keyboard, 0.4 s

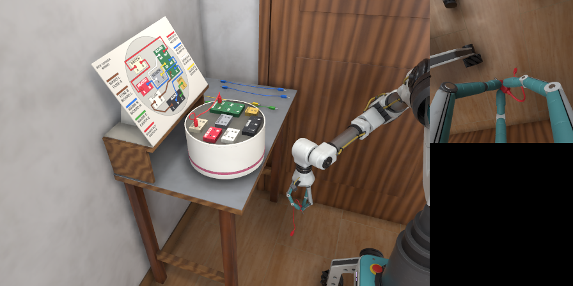R 287 1096 945, 3 100 -6, -39 7 92, 6, tips 0 -6 198, 9 5 198, -10 5 198. Base. Camera 1553, -4 61 79, 100 7 0

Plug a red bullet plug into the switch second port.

> x3 index 0 1 -1
